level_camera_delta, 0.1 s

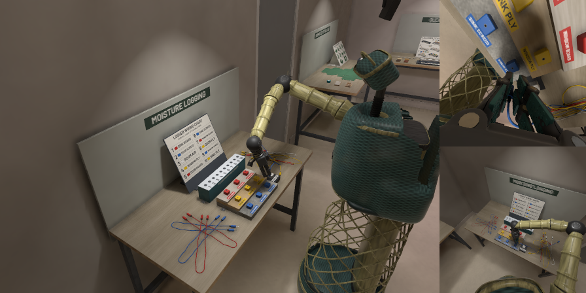R 234 1032 1381, 34 94 6, -17 0 98, 11. Base. Camera 1166, -2 52 86, 100 5 0

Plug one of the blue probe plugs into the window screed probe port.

R500512496501500496489 B500500500
